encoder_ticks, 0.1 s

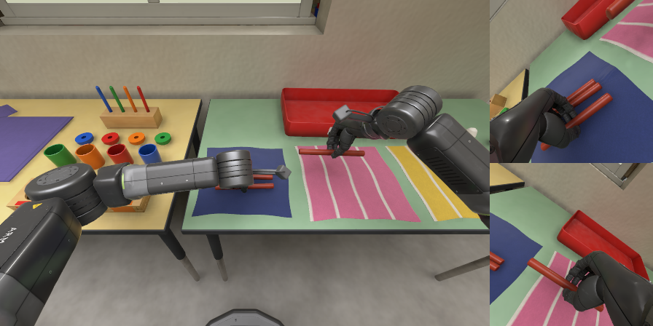R joints 64 51 -43 109 53 -84 45, 546 -249 123, 0 10 -99, 100 0 0, 13, tips 15 34 124, 20 62 125, 3 62 125, -13 61 122, -27 60 109. L joints 78 20 -85 105 36 -88 81, 502 1 18, 0 0 -100, -100 4 0, 13, tips 15 -33 124, 21 -62 125, 4 -61 125, -13 -60 122, -27 -60 110. Torso joints 207. Base. Head 0 40. Camera 141 -1 512, 68 0 -74, 0 -100 0
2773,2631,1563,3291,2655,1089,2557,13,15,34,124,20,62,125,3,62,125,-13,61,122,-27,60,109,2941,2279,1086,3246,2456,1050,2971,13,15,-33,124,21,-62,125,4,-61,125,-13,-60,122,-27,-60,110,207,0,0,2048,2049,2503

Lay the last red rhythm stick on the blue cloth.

2774,2631,1563,3291,2655,1089,2557,1,15,51,118,20,49,121,3,59,124,-12,58,121,-27,60,109,2937,2281,1084,3245,2452,1054,2972,0,16,-49,119,20,-52,122,5,-60,124,-12,-56,121,-27,-60,110,207,0,0,2048,2049,2503
